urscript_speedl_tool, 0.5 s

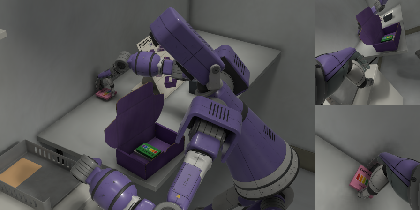R -256 1243 2048, -2 100 1, -84 -2 55, 70, tips 16 4 125, 21 89 126, 4 89 125, -13 88 122. L -209 1129 1263, 0 98 17, 6 17 -98, 30, tips 15 -24 124, 21 -70 125, 4 -70 125, -13 -70 121. Base. Camera 1273, 0 54 84, 100 0 0

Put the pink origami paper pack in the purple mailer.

speedl(in_tool([0.004, -0.009, -0.036, 0.00, 0.00, 0.00]), a=5) # right
rq_move(106) # right
set_thumb([0.000, 0.000, 0.000]) # right
set_index([0.000, 0.000, 0.000]) # right
set_middle([0.000, 0.000, 0.000]) # right
set_ring([0.000, 0.000, 0.000]) # right
speedl(in_tool([0.000, 0.000, 0.000, 0.00, 0.00, 0.00]), a=5) # left
rq_move(174) # left
set_thumb([0.000, 0.000, 0.000]) # left
set_index([0.000, 0.000, 0.000]) # left
set_middle([0.000, 0.000, 0.000]) # left
set_ring([0.000, 0.000, 0.000]) # left
set_base([0.000, 0.000, 0.000])
